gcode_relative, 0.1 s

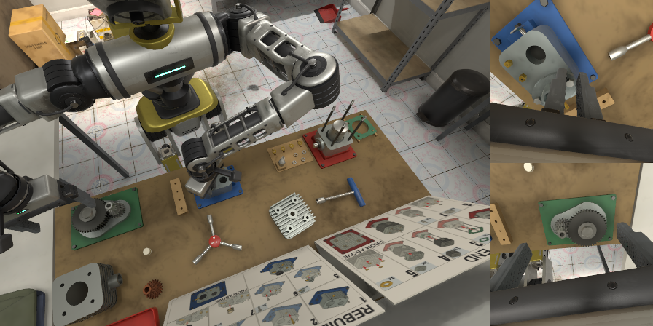R 283 -349 225, 0 0 -100, 0 -100 0, 110. L 321 -28 82, 0 0 -100, 59 -81 0, 14. Base. Camera 590 -49 736, -40 21 -89, 47 88 -1

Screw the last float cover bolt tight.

T2 G91 G1 X0.0 Y0.0 Z0.0 A-0.2 B0.1 C2.1 S8.1
